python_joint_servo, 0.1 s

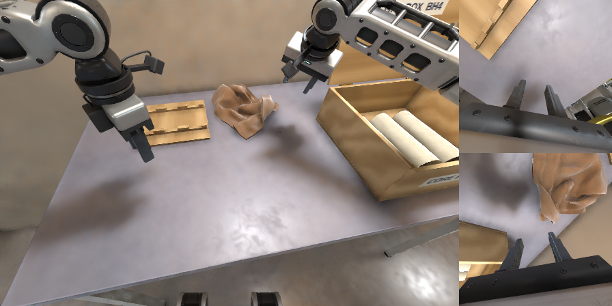R joints 83 35 -72 86 62 -86 -99, 597 -183 136, 46 -3 -89, 49 84 23, 51. L joints 97 50 -88 119 98 -94 23, 372 173 121, 0 0 -100, -73 -68 0, 39. Torso joints 376. Base. Head 0 49. Camera 118 0 397, 66 0 -75, 0 -100 0
right.servo_j([1.455, 0.611, -1.264, 1.504, 1.074, -1.504, -1.733])
right.gripper.move(0.051)
left.servo_j([1.692, 0.866, -1.533, 2.081, 1.706, -1.649, 0.403])
left.gripper.move(0.039)
torso.move(0.376)
base.move(0.000, 0.000, 0.000)
head.move(-0.002, 0.850)

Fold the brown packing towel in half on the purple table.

right.servo_j([1.447, 0.563, -1.295, 1.448, 1.030, -1.424, -1.852])
left.servo_j([1.686, 0.807, -1.546, 2.061, 1.695, -1.632, 0.404])
left.gripper.move(0.042)
torso.move(0.379)
